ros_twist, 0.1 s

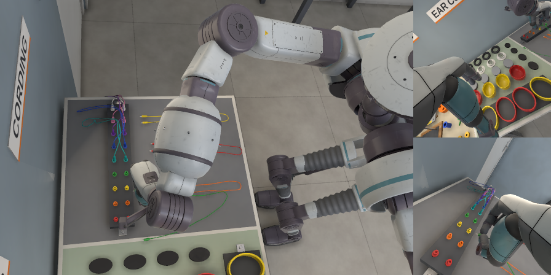R 768 100 73, 7 -6 -100, 16 -98 7, 0, tips 24 47 133, 28 68 136, 9 56 80. L 435 517 253, 0 0 -100, -100 0 0, 119, tips 21 14 152, 30 -130 154, 6 -130 154. Base. Camera 805 437 1068, -22 -44 -87, -98 11 19

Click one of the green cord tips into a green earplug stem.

right_twist: {linear: {x: 0.050, y: -0.054, z: 0.022}, angular: {x: -0.35, y: 0.92, z: 1.32}}
right_gripper: {position: 0.000}
right_thumb: {thumb_x: 0.000, thumb_y: 0.009, thumb_z: -0.009}
right_index: {index_x: 0.001, index_y: -0.011, index_z: -0.010}
right_middle: {middle_x: 0.000, middle_y: 0.000, middle_z: 0.000}
left_twist: {linear: {x: 0.000, y: 0.000, z: 0.000}, angular: {x: 0.00, y: 0.00, z: 0.00}}
left_gripper: {position: 0.119}
left_thumb: {thumb_x: 0.000, thumb_y: 0.000, thumb_z: 0.000}
left_index: {index_x: 0.000, index_y: 0.000, index_z: 0.000}
left_middle: {middle_x: 0.000, middle_y: 0.000, middle_z: 0.000}
cmd_vel: {linear: {x: 0.000, y: 0.000}, angular: {z: 0.00}}
